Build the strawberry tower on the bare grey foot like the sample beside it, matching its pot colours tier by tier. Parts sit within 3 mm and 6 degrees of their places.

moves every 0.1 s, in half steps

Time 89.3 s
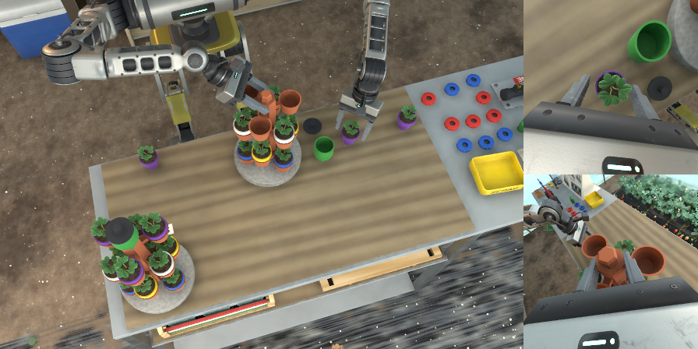C564 R498756423578560480476500403042e384718427 L557817437483594470412500548072e571757525

R500504500
R500502500 L500502500
hold
hold
R500500500500500500512 L500500500500500500477
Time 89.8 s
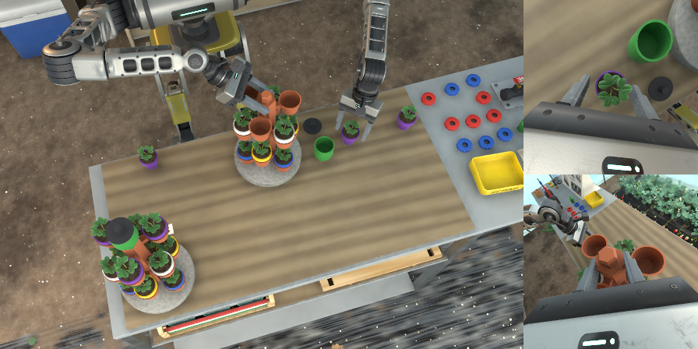C564 R498757423578560480476500403042e384718427 L557817437483594470412500548072e571757525

hold
hold
hold
R500498500 L500498500
R500490500 L500490502502500500495
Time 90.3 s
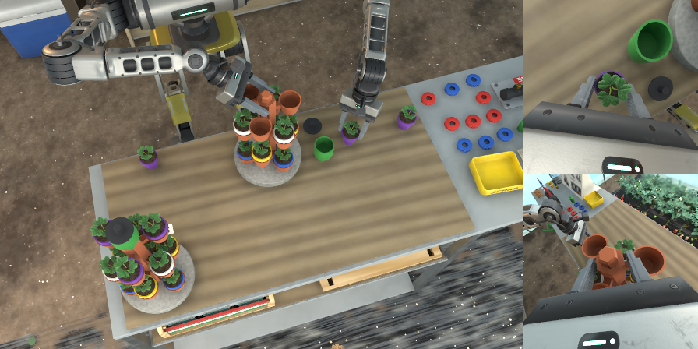C564 R498757423578560480476500403054e384718427 L557817437483594470412500548053e571757525

R498476500 L500474500
R494452500 L500450498
R488434499500502502500 L496428496
R468438499500500504500e473476517 L491406488
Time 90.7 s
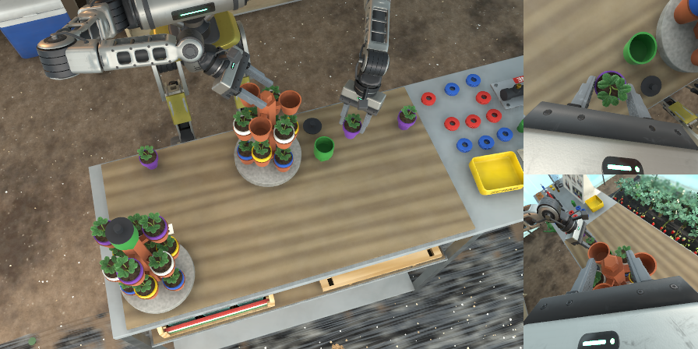C564 R496746423577560480475499403054e383715429 L556805437483594471412500548053e571755525

R446454498502500506500 L483392475
R420484495504500510500 L474388461
R402516494503500514500 L464394448
R392546493505500518500 L455404434
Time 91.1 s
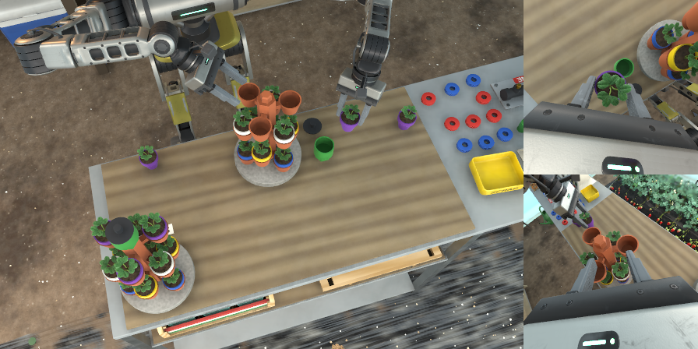C564 R479744422572567481475499403054e370715431 L550782427483594471412499548053e570752514

R390566493505500522500 L447414424e476468403
R390578493507500522500 L439424419
R392582493507500522518e425540523 L431428425
R394584493505500524500e431536527 L421428437
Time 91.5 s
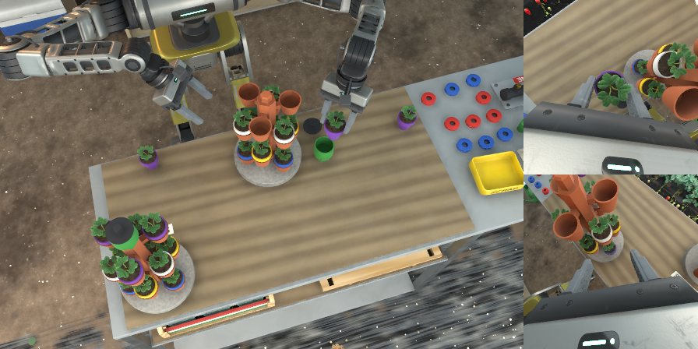C564 R455761421560578484475499403072e352724435 L537765411483594471412499548053e564745493

R396586496505500524500e437538529 L414426450
R396586496507500524500e439542531 L405426468
R396586494507500524500 L401426484
R398588496505500522500 L396430500
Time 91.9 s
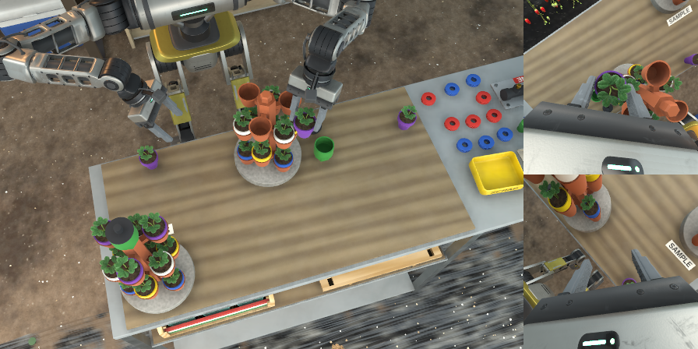C564 R433779420546588488476499403072e339733442 L516750405484594471412500548053e553735479

R402588496505500522500 L397436510
R408586496505500520500 L403452514
R418580494503500516500 L413472512
R436570497502500510500 L434500509500502500500
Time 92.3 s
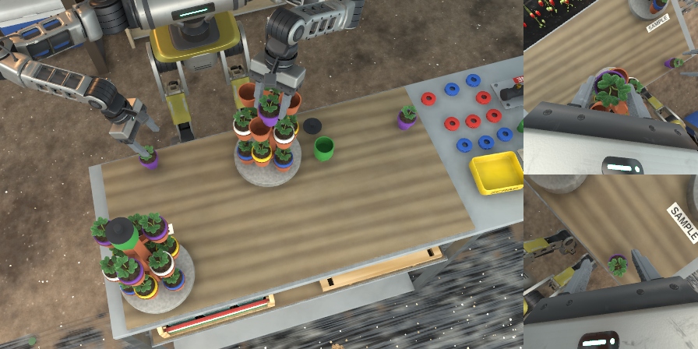C564 R414797419535593491476499403072e330742451 L496741408484594471412500548053e544728472

R456556498502500506500 L454520508
R474540497 L478530503
R488526497 L492524502
R496514500 L498514500
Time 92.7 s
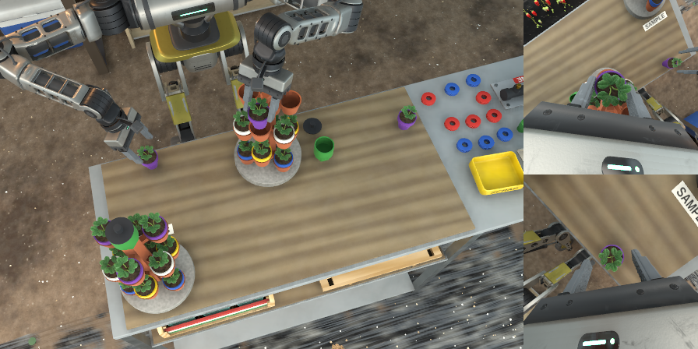C564 R409805419533594491476500403072e327746455 L492746409484594471413500549053e543730471

L500504500
hold
hold
R500504500 L502506500
R500514500 L502516500
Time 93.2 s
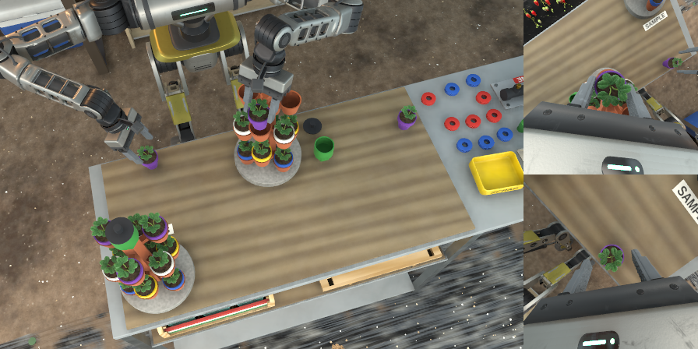C564 R409806419533594491476499403072e326747455 L492747409484594471413500549053e544730471

R500530500 L502526498
R500540500 L502532498
R500542502e504502494 L502534500
R500538502 L500532500
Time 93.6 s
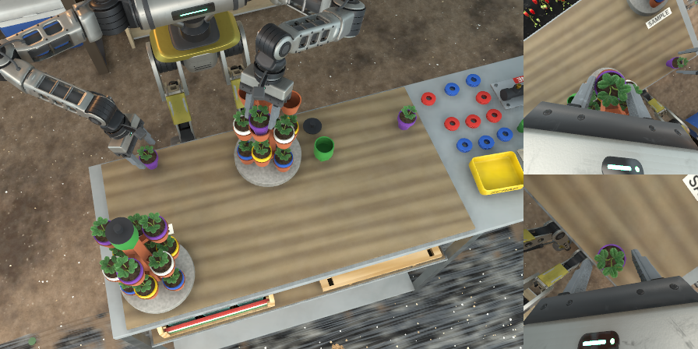C564 R409813419533594492476500403072e327748454 L492753408484594471413500549053e546734471

R500526500 L500524500
R500516500 L500516500
R500508500
R500502500500502500477 L500502500500500500513
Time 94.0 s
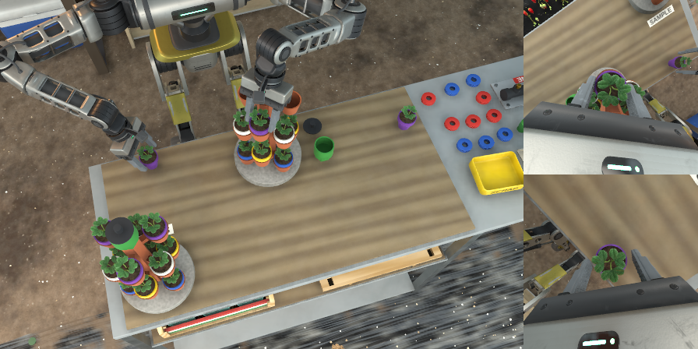C564 R409817419533594491476500403070e328748453 L492757408483594471413500549053e547736472

L500500500
hold
hold
L500498500
R500492498500500500495 L500488500
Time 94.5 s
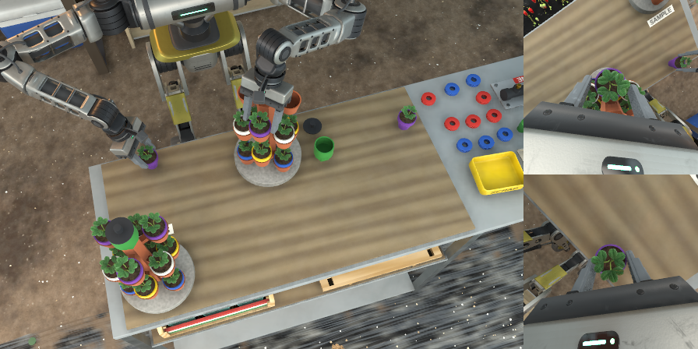C564 R409817419533594491475500403052e328748453 L492757408484594471413500549066e547736472

R502482500 L500474500
R508468502 L502450502
R516454505 L506432504
R530440505 L524432509498498500500
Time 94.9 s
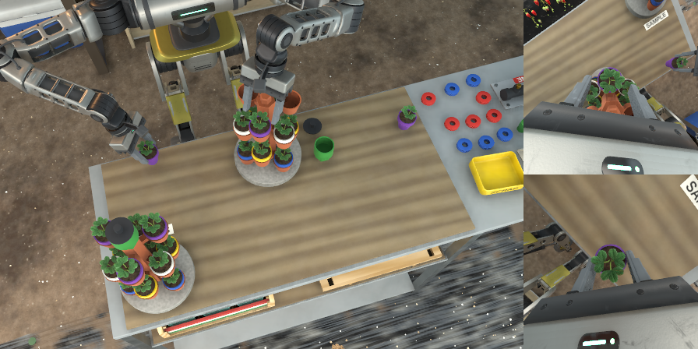C564 R412809419533594491475500403052e328747453 L493745409484594471413500549066e544731471

R542430508 L545446518498496500500
R554422510e532460465 L571476527498494502500
R560416513e540452462 L589504534498492502500
R562416513e544452462 L600530538498488502500
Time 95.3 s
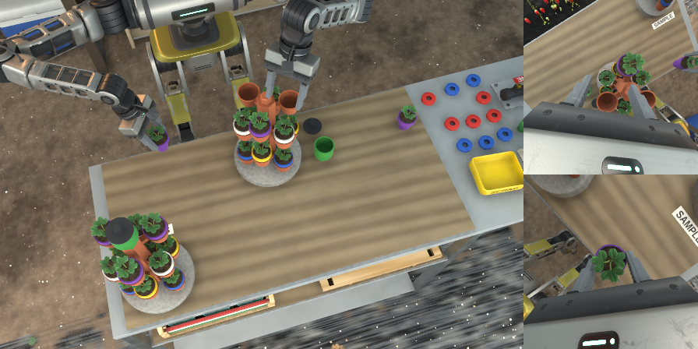C564 R423792422533594491475499403052e334739446 L509742415484593468410500544066e551730479

R562416513e548452464 L606546539496484502500
R564416513e551446468 L606556539496482502500
R563418515e555444472 L606560541494482502500
R564418513e559446477 L604562541494484502500
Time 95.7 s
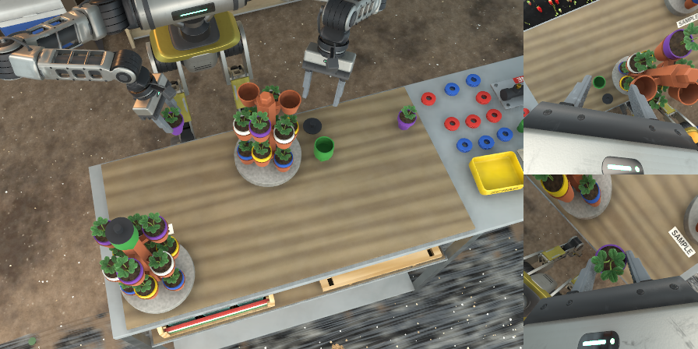C564 R436774424533594491475500403052e345728439 L532754424487592462405500532066e565740497

R566420513e561446481 L604564541496484502506
R566420513e565448485 L604566539496484502500
R567422515e566448491 L602566538494482502500
R569424515e570450495 L602566538494482500500
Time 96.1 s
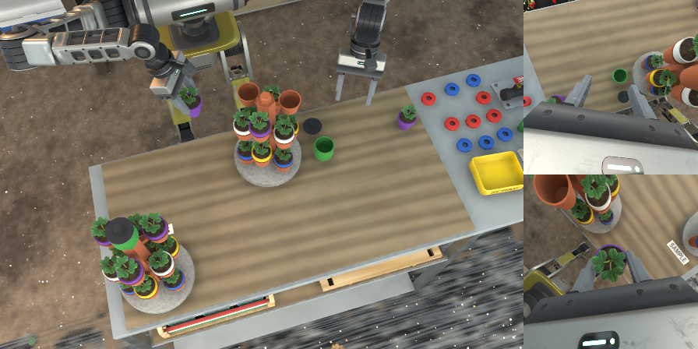C564 R451757428533594491475500403052e359716435 L554768432491590457402500520066e571748518

R571426515e572452497 L602566538496484500500
R573430515e576456501 L603568536494484500500
R577438515e578462505 L600570538494482502500
R577450515e578468507 L600570538494482500500
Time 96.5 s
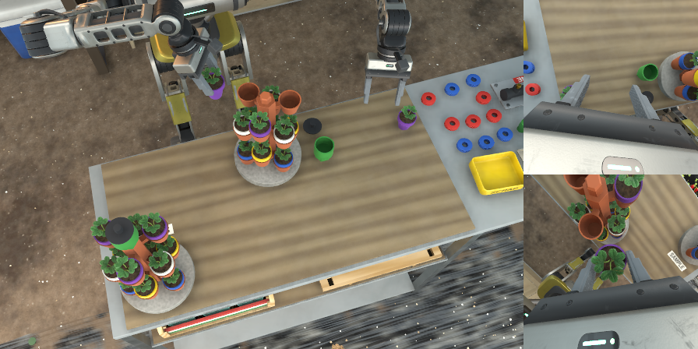C564 R467743431533594491475500403052e376707436 L576783440496588453400500508072e570750535

R575468515e574476507 L599570536494484500500
R572488513e570484505 L591570534496486500500
R568506513e562494503 L583566532498490500500
R552520510e546502500 L565558525498494500500
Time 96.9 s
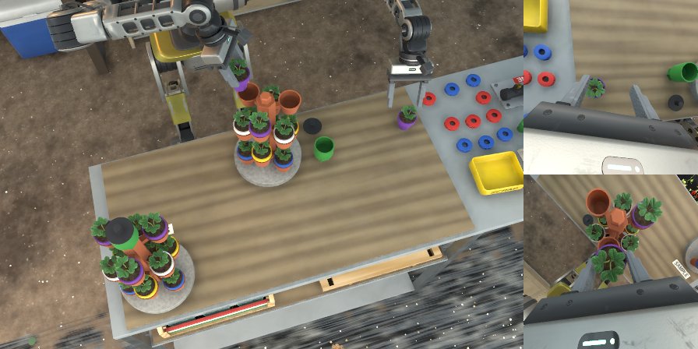C564 R482742434533594491475500403052e391703437 L595797447500587450400500499072e569750542

R536528508e528506497 L549550520
R518524503e512506497 L528534511
R506518500 L514524507
hold
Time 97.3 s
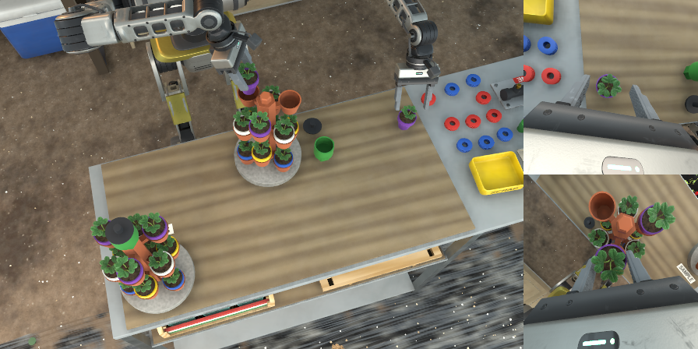C564 R485746435533594491475500403052e396704436 L600804449501586450400500498072e569751542

R498502500
hold
L500500500
R500500500 L500502500
R500508500 L500508500
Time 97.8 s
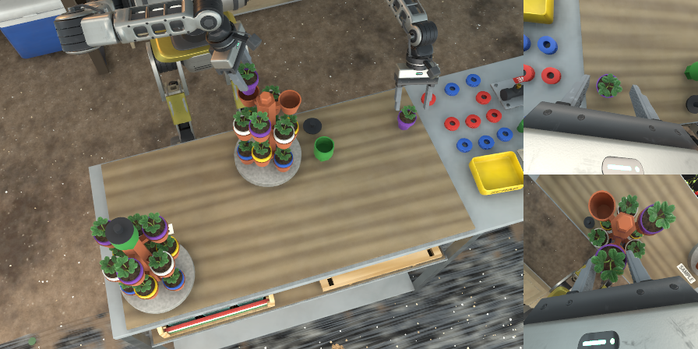C564 R485746435533594491475500403052e396704436 L600805450501586450400500498072e569751542

R500516500 L500516500
R500526500 L502528498
R500534500 L502540500
R500536500 L500544500
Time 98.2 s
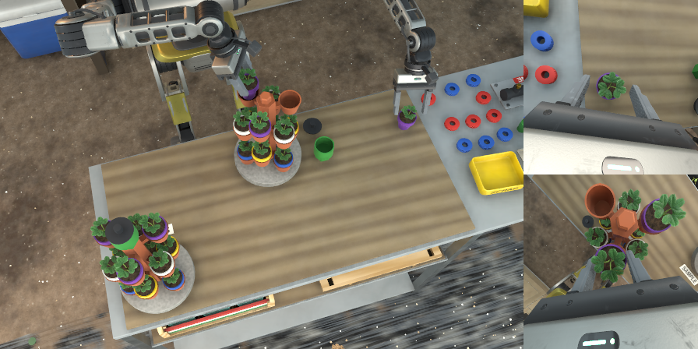C564 R485753435533594491475500403052e395706435 L601812450501587450400500498072e569751541

R500534500 L500540500
R500526502 L500530500
R500516500 L500518500
R500508500 L500508500
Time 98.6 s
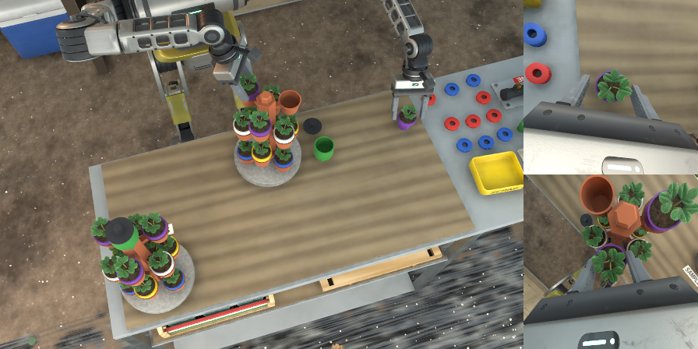C564 R485757435533594491475500403052e395708433 L601817449501586450400500498072e569752540

R500502500500500500513 L500502500502500500477
hold
hold
hold
L500498500
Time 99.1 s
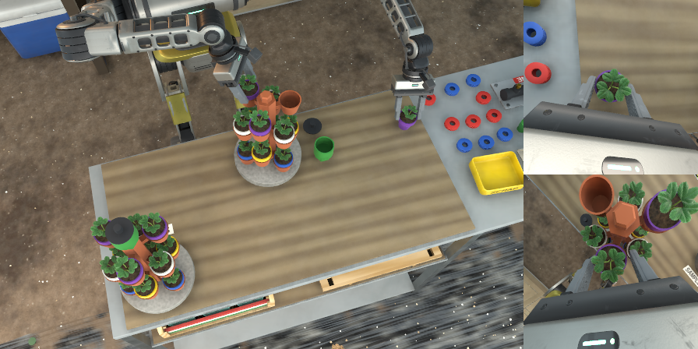C564 R485757435533594491475500403065e395708433 L601817449501587450400500498053e569752540

R500494500 L500490500498500500495
R500486500 L498476500
R500472500 L490454498
R498464500 L480434495500502500500
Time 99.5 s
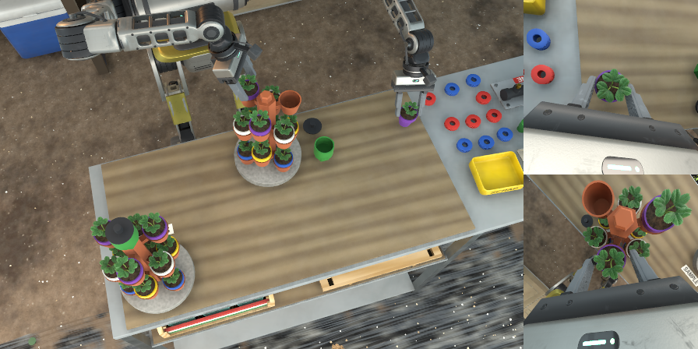C564 R485754435533594491475500403065e395707434 L600812449501586450400500498053e569751541

R494466502 L462414490502510500500
R486474503 L445404486502516500500
R472482505 L433400483500522500500
R458490508 L425400483500526500500
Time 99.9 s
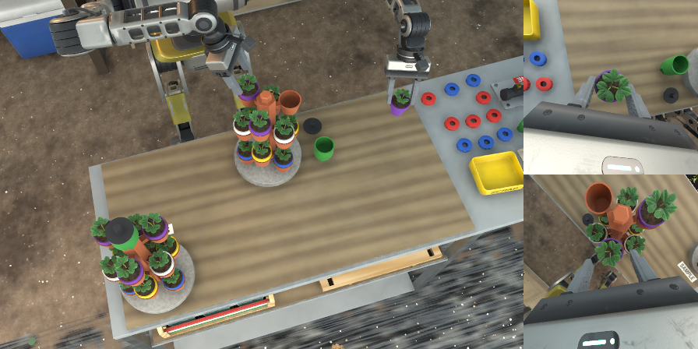C564 R481748435533594491475500403065e392705435 L587790446495587450401500511053e569750542

R441498511 L421402481500528500500
R429502515500500500540e430500505 L419406480500530500500
R417506516502500500540e418504508 L415408478500530502500
R409508518502500500540e411512510 L411412478500530502500
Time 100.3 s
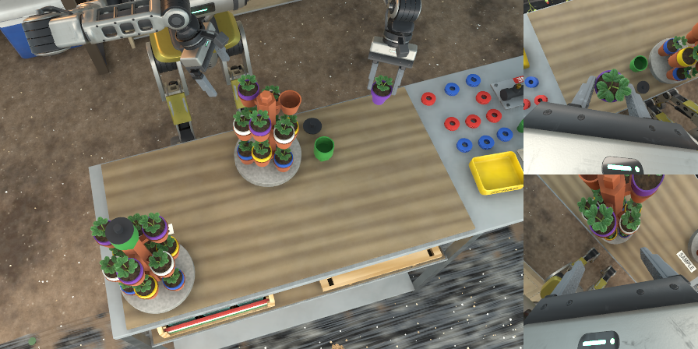C564 R465749439533594491475500403109e378705436 L570770442484587453405500532053e570750536

R409510516e411518512 L405420478500528500500e504486444
R413512516e417522516 L399426476500528500500e503480440
R423512515 L395434475500528500500
R435510513 L391444473500530500500
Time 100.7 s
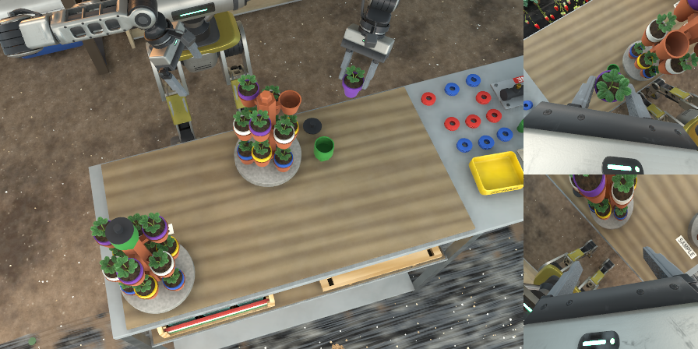C564 R449751442534594491475500403109e360710439 L551756438476587457413500549053e571746522

R450508510 L387454473500530502500
R462506508 L385462473500528502500
R474504505 L389474473500522500500
R484502503 L397482476498516500500
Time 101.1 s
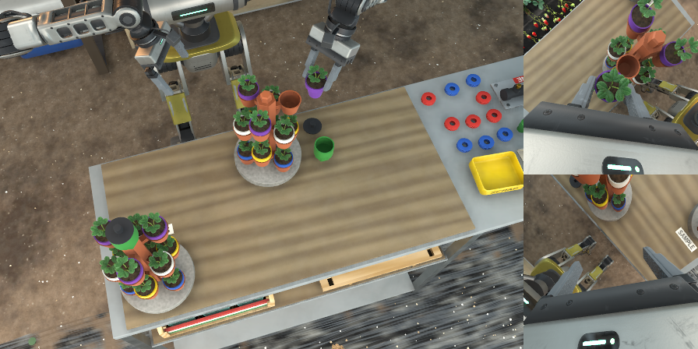C564 R440752444533594492475500403109e351714442 L524747431467587463425500566053e568742506

R492502502 L415490478498510502500
L437494483500506502500
L458498488
L474498493
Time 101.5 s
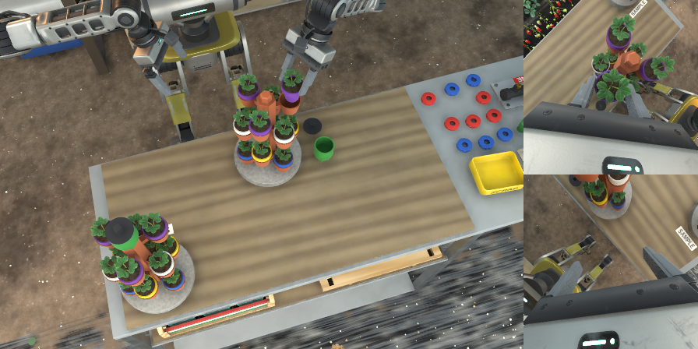C564 R439753444533594492475500403109e350714442 L511746428465587464428500569053e564740496

L486500497
L496500500
hold
hold
L502508500
